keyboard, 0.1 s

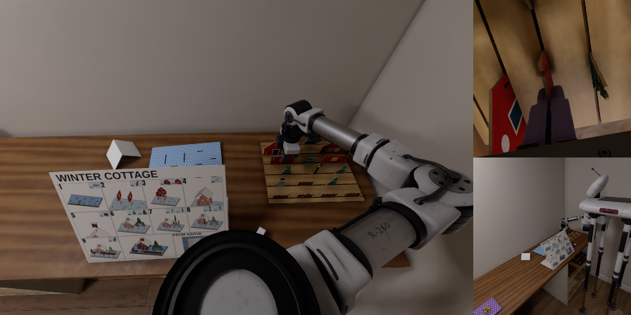R 183 615 464, 0 100 0, 3 0 -100, 2. Base. Head 0 53. Camera 665, 0 80 61, 100 0 0

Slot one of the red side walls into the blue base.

> a1 r10 x2
